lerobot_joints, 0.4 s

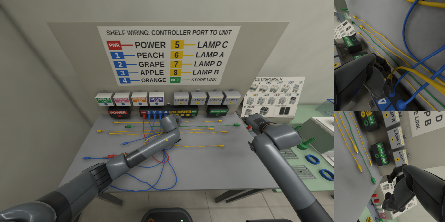R joints -21 42 7 129 9 -57 0, 481 -465 141, 26 -53 -81, 96 22 17, 16, tips 17 24 107, 26 68 109, 6 44 75, -13 41 67. L joints 33 13 -54 86 -2 -58 -39, 631 -39 44, 77 37 -53, -16 91 39, 0, tips 16 -34 107, 25 -56 110, 6 -45 63, -14 -43 57. Torso joints 698. Base. Camera 132 -2 616, 71 -2 -70, -3 -100 0
{"right_j1.pos": -21.2, "right_j2.pos": 41.5, "right_j3.pos": 7.5, "right_j4.pos": 129.4, "right_j5.pos": 8.9, "right_j6.pos": -57.3, "right_j7.pos": -0.4, "right_grip.pos": 16, "right_thumb_x.pos": 17.2, "right_thumb_y.pos": 23.8, "right_thumb_z.pos": 107.4, "right_index_x.pos": 25.9, "right_index_y.pos": 68.3, "right_index_z.pos": 109.0, "right_middle_x.pos": 5.6, "right_middle_y.pos": 43.5, "right_middle_z.pos": 74.7, "right_ring_x.pos": -13.1, "right_ring_y.pos": 40.6, "right_ring_z.pos": 66.8, "left_j1.pos": 32.8, "left_j2.pos": 12.5, "left_j3.pos": -54.4, "left_j4.pos": 86.0, "left_j5.pos": -2.2, "left_j6.pos": -57.8, "left_j7.pos": -38.8, "left_grip.pos": 0, "left_thumb_x.pos": 15.7, "left_thumb_y.pos": -33.6, "left_thumb_z.pos": 107.2, "left_index_x.pos": 24.7, "left_index_y.pos": -55.9, "left_index_z.pos": 109.9, "left_middle_x.pos": 5.6, "left_middle_y.pos": -45.0, "left_middle_z.pos": 63.1, "left_ring_x.pos": -13.5, "left_ring_y.pos": -42.5, "left_ring_z.pos": 56.6, "t1.pos": 698.0, "forward.pos": 0.0, "left.pos": 0.0, "turn_left.pos": 0.0}

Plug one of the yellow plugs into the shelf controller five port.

{"right_j1.pos": -21.2, "right_j2.pos": 41.6, "right_j3.pos": 7.5, "right_j4.pos": 129.4, "right_j5.pos": 8.9, "right_j6.pos": -57.4, "right_j7.pos": -0.4, "right_grip.pos": 16, "right_thumb_x.pos": 16.9, "right_thumb_y.pos": 23.0, "right_thumb_z.pos": 107.8, "right_index_x.pos": 26.0, "right_index_y.pos": 68.3, "right_index_z.pos": 108.9, "right_middle_x.pos": 5.6, "right_middle_y.pos": 43.5, "right_middle_z.pos": 74.8, "right_ring_x.pos": -13.2, "right_ring_y.pos": 40.6, "right_ring_z.pos": 66.9, "left_j1.pos": 32.7, "left_j2.pos": 12.6, "left_j3.pos": -54.4, "left_j4.pos": 86.1, "left_j5.pos": -2.1, "left_j6.pos": -57.6, "left_j7.pos": -38.8, "left_grip.pos": 0, "left_thumb_x.pos": 20.2, "left_thumb_y.pos": -41.5, "left_thumb_z.pos": 103.7, "left_index_x.pos": 23.7, "left_index_y.pos": -44.4, "left_index_z.pos": 101.4, "left_middle_x.pos": 5.6, "left_middle_y.pos": -45.0, "left_middle_z.pos": 62.1, "left_ring_x.pos": -13.5, "left_ring_y.pos": -43.0, "left_ring_z.pos": 56.1, "t1.pos": 698.0, "forward.pos": 0.0, "left.pos": 0.0, "turn_left.pos": 0.0}
